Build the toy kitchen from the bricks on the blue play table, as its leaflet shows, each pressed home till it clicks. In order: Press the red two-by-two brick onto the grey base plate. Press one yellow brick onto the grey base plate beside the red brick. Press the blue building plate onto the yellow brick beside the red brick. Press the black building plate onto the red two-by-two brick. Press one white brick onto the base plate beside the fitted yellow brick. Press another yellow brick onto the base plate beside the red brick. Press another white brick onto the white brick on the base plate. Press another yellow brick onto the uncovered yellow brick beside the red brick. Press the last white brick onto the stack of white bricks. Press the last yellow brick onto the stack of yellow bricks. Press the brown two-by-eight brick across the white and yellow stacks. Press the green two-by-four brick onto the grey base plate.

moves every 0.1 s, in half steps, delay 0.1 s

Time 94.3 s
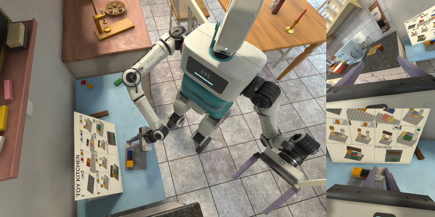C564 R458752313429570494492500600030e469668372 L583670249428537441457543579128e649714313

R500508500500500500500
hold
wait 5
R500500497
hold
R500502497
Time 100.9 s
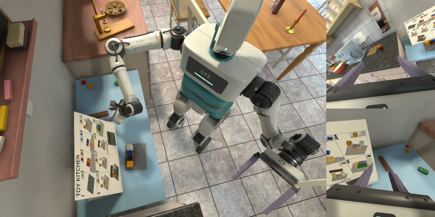C564 R427731356432571521530500595060e449654408 L583670249428537441457543579128e650714313

R436510587500516500500
R436512587501516502500
R435512585503514500500
R436512587502516499500
R438510586500516500500e504494556
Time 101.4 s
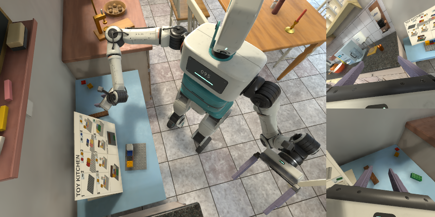C564 R409734380436571530543500590060e447654427 L583670249428537441457543579128e649714314

R437510584498514501500
R437510584500514500500
R438512586500514500500
R438516586500514500500
R440522584501514502500
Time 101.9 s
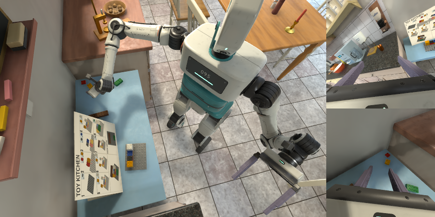C564 R392737404441571539555500583060e449654441 L583670249428537441457543579128e649714313

R441532580501514502500e503508510
R443544576500516500500e499512493
R452556564498518501500
R465568552498520501500
R480564529500516500500
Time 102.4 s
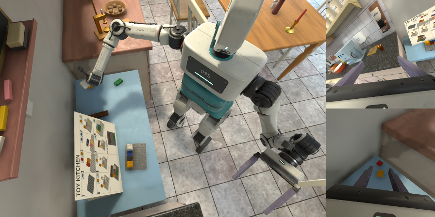C564 R376748425448571548568500574060e450658442 L583670249428537441457543579128e649714314

R493548511500510500500
R500530503
R500518500498502501500
R500510497
hold
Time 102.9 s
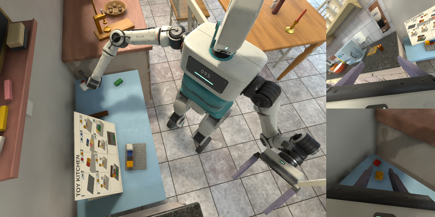C564 R374760430452571552574500567060e449665435 L583670249428537441457543579128e649714314

hold
hold
R502506499
R502514499500498500500
R500522497
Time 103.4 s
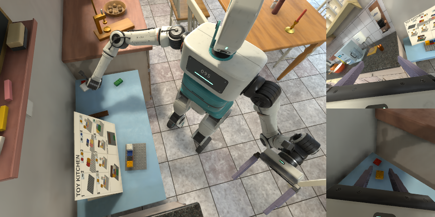C564 R374760429452571552574500567060e449666434 L583670249428537441457543579128e649714314

R500526497500498500500
R500522497
R500516500
hold
hold
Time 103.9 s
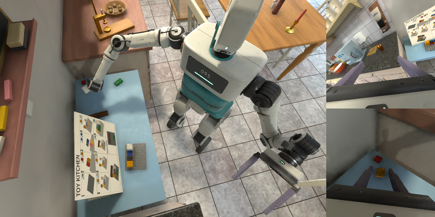C564 R374766429452571551573500568060e450669432 L583670249428537441457543579128e649714314

hold
R500500500500500500460
R500500500500500500460
R500500500500500500460
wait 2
R500500500500500500460
R500500500500500500490
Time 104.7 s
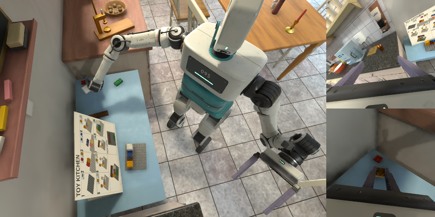C564 R374766429452571551573500568031e450669431 L583670249428537441457543579128e649714314

R500500500500500500490
R500500500500500500490
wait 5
R500486500
R502468499
R505440493500496500500
R512418486502492499500
R523410471503492500500e501448543
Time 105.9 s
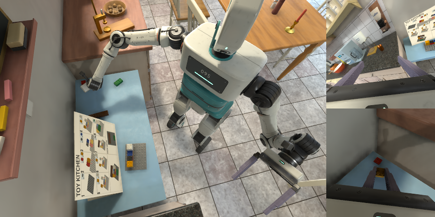C564 R374762429451571551573500569030e449665436 L583670249428537441457543579128e649714314

R535414454501492502500e502456532
R548428438500492500500e500466513
R558446428502492499500
R564466420503492500500
R566480413501492502500
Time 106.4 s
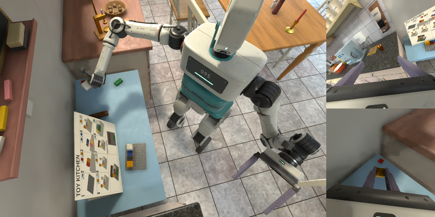C564 R385738415446571546566500575030e450654443 L583670249428537441457543579128e649714314

R568490412500494500500
R571496412502494499500e491500438
R571498412502494499500e493500431
R568498412500492500500e496500428
R567498411499492498500
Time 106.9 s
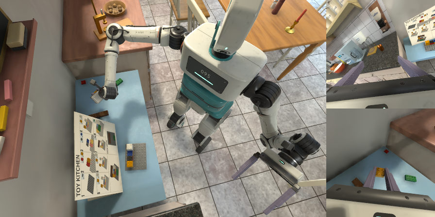C564 R402735393443570543561500579030e447654429 L583670249428537441457543579128e649714314

R564498410500494500500
R563498409500494500500
R560498406500492500500
R559498404499486498500
R558500402499480498500e524504422
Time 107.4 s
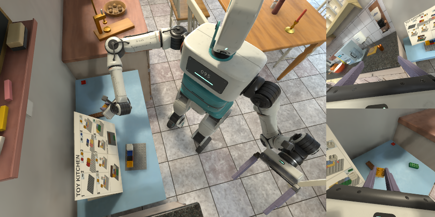C564 R420734368440570539555500583030e449656407 L583670249428537441457543579128e649714313

R555500402500478500500e528500423
R554498401500478500500
R552498399499478498500
R551498400499478498500
R549498399500478500500
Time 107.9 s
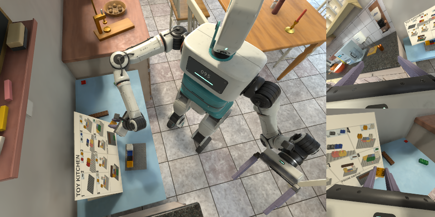C564 R437734338434570527537500593030e458658386 L583670249428537441457543579128e649714313

R550500396498480501500
R550502396497480500500
R548506397499480498500
R547518398500478500500
R546530401498476501500
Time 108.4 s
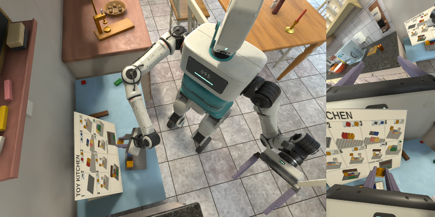C564 R450734310431571514520499598030e473661367 L583670249428537441457543579128e649714313

R542548412497470500500
R532564428499468498500
R517566458500476500500
R506556482498484501500
R501538494497490500500
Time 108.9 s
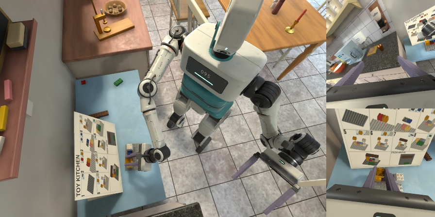C564 R460748289429570498496499600030e489670357 L583670249428537441457543579128e649714313

R499522498
hold
hold
hold
hold
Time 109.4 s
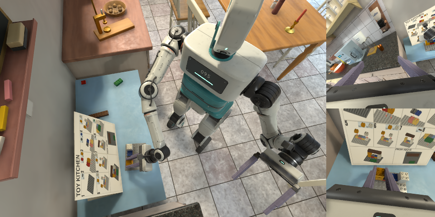C564 R460753289429571494492500600030e490673358 L583670249428537441457543579128e649714313

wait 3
R500502500500502500500
R500504500
R500506500
R500506500
R500508500
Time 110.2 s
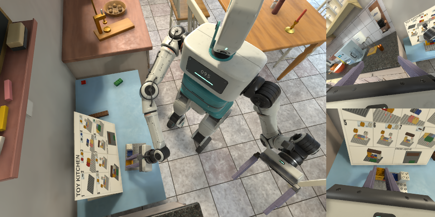C564 R460754289429571495493500600030e491674358 L583670249428537441457543579128e649714313

R501512502
R501520502500500497500
R501526502502500496500
hold
R501526502502500496500
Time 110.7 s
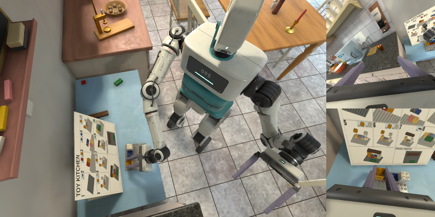C564 R460754288429570495493501600030e492674358 L583670249428536441457543579128e649714314

hold
hold
R501514502
R501504502502500499500
R501498502
R501494502
